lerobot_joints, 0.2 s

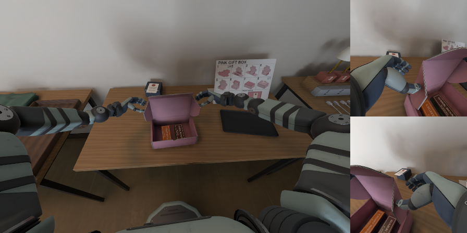R joints 106 55 48 85 -10 -25 -16, 607 -191 1004, -3 89 -46, 100 6 4, 44, tips 13 11 104, 18 68 105, 3 68 105, -11 68 102. L joints 120 28 12 92 -41 0 7, 603 101 1001, 1 -88 -47, -100 2 -4, 45, tips 12 -10 104, 17 -68 105, 3 -68 105, -10 -68 102. Torso joints 724. Base. Camera 133 -10 1454, 64 -7 -76, -11 -99 0
{"right_j1.pos": 105.9, "right_j2.pos": 55.0, "right_j3.pos": 48.5, "right_j4.pos": 85.0, "right_j5.pos": -10.4, "right_j6.pos": -25.0, "right_j7.pos": -16.0, "right_grip.pos": 55, "right_thumb_x.pos": 12.8, "right_thumb_y.pos": 10.8, "right_thumb_z.pos": 104.5, "right_index_x.pos": 17.5, "right_index_y.pos": 67.8, "right_index_z.pos": 105.2, "right_middle_x.pos": 3.4, "right_middle_y.pos": 67.9, "right_middle_z.pos": 105.5, "right_ring_x.pos": -10.5, "right_ring_y.pos": 68.3, "right_ring_z.pos": 102.4, "left_j1.pos": 119.9, "left_j2.pos": 28.0, "left_j3.pos": 12.2, "left_j4.pos": 91.5, "left_j5.pos": -40.6, "left_j6.pos": -0.2, "left_j7.pos": 6.5, "left_grip.pos": 56, "left_thumb_x.pos": 11.9, "left_thumb_y.pos": -10.5, "left_thumb_z.pos": 104.4, "left_index_x.pos": 17.3, "left_index_y.pos": -68.2, "left_index_z.pos": 105.5, "left_middle_x.pos": 3.3, "left_middle_y.pos": -67.7, "left_middle_z.pos": 104.9, "left_ring_x.pos": -10.1, "left_ring_y.pos": -68.1, "left_ring_z.pos": 102.4, "t1.pos": 724.5, "forward.pos": 0.0, "left.pos": 0.0, "turn_left.pos": 0.0}

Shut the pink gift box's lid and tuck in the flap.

{"right_j1.pos": 106.3, "right_j2.pos": 53.2, "right_j3.pos": 48.7, "right_j4.pos": 89.4, "right_j5.pos": -10.1, "right_j6.pos": -19.1, "right_j7.pos": -15.9, "right_grip.pos": 55, "right_thumb_x.pos": 13.0, "right_thumb_y.pos": 10.5, "right_thumb_z.pos": 104.5, "right_index_x.pos": 17.6, "right_index_y.pos": 67.7, "right_index_z.pos": 105.3, "right_middle_x.pos": 3.4, "right_middle_y.pos": 67.8, "right_middle_z.pos": 105.5, "right_ring_x.pos": -10.5, "right_ring_y.pos": 68.1, "right_ring_z.pos": 102.4, "left_j1.pos": 119.8, "left_j2.pos": 24.5, "left_j3.pos": 14.6, "left_j4.pos": 94.0, "left_j5.pos": -38.6, "left_j6.pos": 4.8, "left_j7.pos": 6.9, "left_grip.pos": 56, "left_thumb_x.pos": 12.2, "left_thumb_y.pos": -10.2, "left_thumb_z.pos": 104.5, "left_index_x.pos": 17.3, "left_index_y.pos": -68.4, "left_index_z.pos": 105.5, "left_middle_x.pos": 3.2, "left_middle_y.pos": -67.8, "left_middle_z.pos": 104.9, "left_ring_x.pos": -10.1, "left_ring_y.pos": -68.3, "left_ring_z.pos": 102.4, "t1.pos": 724.5, "forward.pos": 0.0, "left.pos": 0.0, "turn_left.pos": 0.0}
